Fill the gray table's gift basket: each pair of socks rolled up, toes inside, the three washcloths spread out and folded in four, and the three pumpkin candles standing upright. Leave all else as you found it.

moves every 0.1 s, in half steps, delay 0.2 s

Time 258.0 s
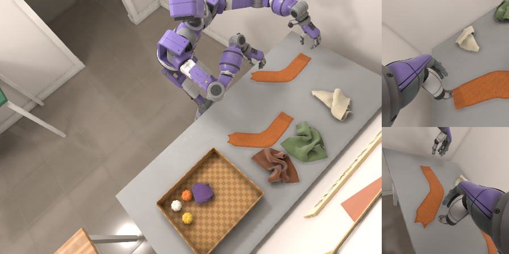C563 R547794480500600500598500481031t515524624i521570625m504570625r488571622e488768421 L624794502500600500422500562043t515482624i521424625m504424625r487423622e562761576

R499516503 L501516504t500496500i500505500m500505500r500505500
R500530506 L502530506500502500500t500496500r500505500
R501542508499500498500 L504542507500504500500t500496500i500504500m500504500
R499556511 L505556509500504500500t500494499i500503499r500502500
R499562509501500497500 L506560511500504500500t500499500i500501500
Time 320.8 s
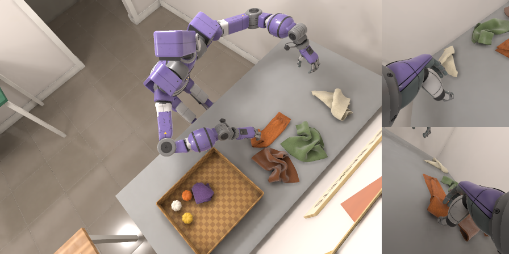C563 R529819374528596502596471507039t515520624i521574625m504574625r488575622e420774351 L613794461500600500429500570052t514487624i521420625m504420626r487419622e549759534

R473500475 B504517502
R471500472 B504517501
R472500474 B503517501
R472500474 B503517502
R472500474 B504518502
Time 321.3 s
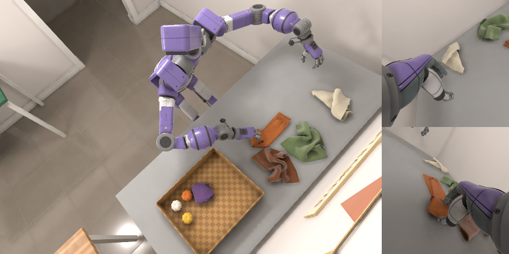C563 R529820374529596502596471507039t515520624i521574625m504574625r488575622e420770356 L619794468500600500429500570052t514487624i521420625m504420626r487419622e555759541

R472500474 B504518502
R475502475 B504517501
R473500475500502500500 B503516501
R473500475 B503516501
R475500477 B503516502
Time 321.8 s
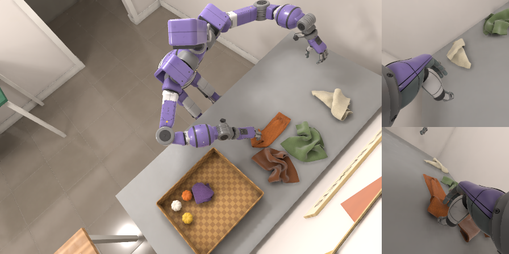C563 R530820374529596502595471508039t515520624i521574625m504574625r488575622e420765362 L626794475500600500428500569052t514487624i521420625m504420626r487419622e562759548

R478500478 B503515502
R478500478 B503515502
R476500479 B503514501
R478500480 B503513501
R481500481 B503512501
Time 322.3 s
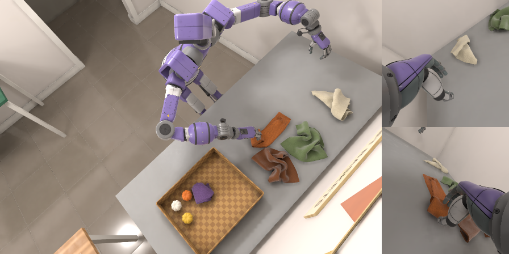C563 R530819374529596502595471508039t515520624i521574625m504574625r488575622e421761369 L632794482500600500428500569052t514487624i521420625m504420626r487419622e567759555

R482502483 B502511501
R482502485 B502510501
R485500488500502500500 B502509501
R488500489 B502508501
R490500489 B501507501
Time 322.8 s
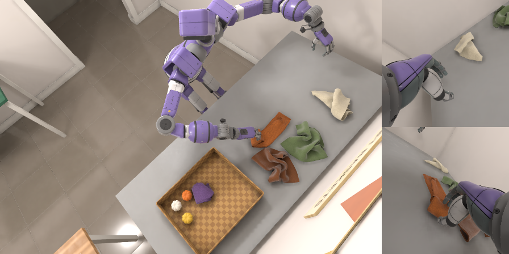C563 R530820374529596502595471508039t515520624i521574625m504574625r488575622e422758374 L637794487500600500427500569052t514487624i521420625m504420626r487420622e572759559

R490500491 B501506500
R492500494 B501504500
R494500496 B501503500
R498500494
B500501500
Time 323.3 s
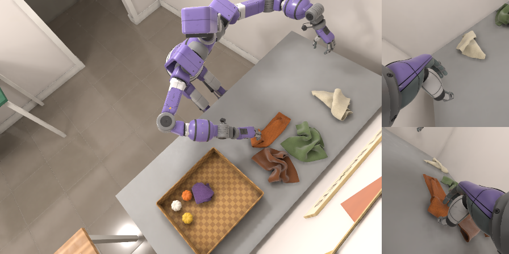C563 R530820375529596502595471507039t515520624i521574625m504574625r488575622e423757376 L639794490500600500427500569052t514487624i521420625m504420626r487419622e574759562

hold
hold
hold
R502514499501500502500m500499500
R503526497t500501500i500499500m500498500r500498500
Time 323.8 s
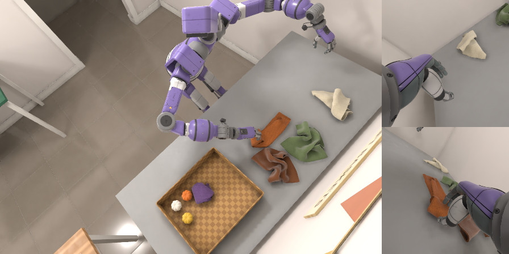C563 R530819374529596502595471507039t515520624i521574625m504574625r488575622e423757377 L639794490500600500427500569052t514487624i521420625m504420626r487419622e574759562

R503530497501500502500t500504500m500499500
R501526497499500503500t500501500m500498500r500498500
R500516500m500499500r500495500
R500506500500500500500t500504500i500497500m500498500r500495500
R502502499t500503500i500496500m500496500
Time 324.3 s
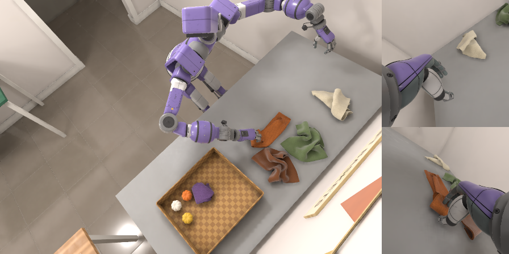C563 R530825374527596502596473507035t515522624i521573625m504572625r488572622e425759376 L640794490500600500427500569052t514487624i521420625m504420626r487419622e574759562

R502502499501500497500t500503500m500495500r500496500
Rt500503500i500496500m500495500
R500502500499502498500i500496500m500495500r500495500
R500504500t500503500i500496500m500495500r500497500
R500504500501500497500t500503500i500496500m500495500r500495500
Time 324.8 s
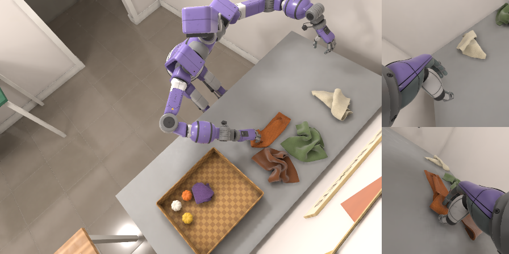C563 R531826374528596502596471507026t515526624i521568625m504567625r488565622e425760376 L640794490500600500427500569052t514487624i521420625m504420626r487419622e574759562

Rt500503500i500496500m500495500r500497500
Rt500506500i500495500m500494499r500495500
R500504500499500498500t500504500i500495500m500494499
Rt500504500i500495500m500494500r500495500
Rt500504500i500494500m500495500r500494500
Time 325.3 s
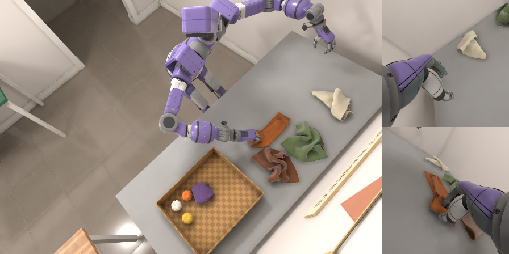C563 R531826374530595502595470507016t515531624i521563626m504561625r488559622e425760377 L640794490500600500427500569052t514487624i521420625m504420626r487419622e574759562

R500504500500500500500t500505500i500493500m500494500r500494500
Rt500505500i500492499m500493499r500494499
Rt500506500i500491499m500493499r500494499
Rt500507499i500491498m501493499
Rt500509499i500497499m501499499
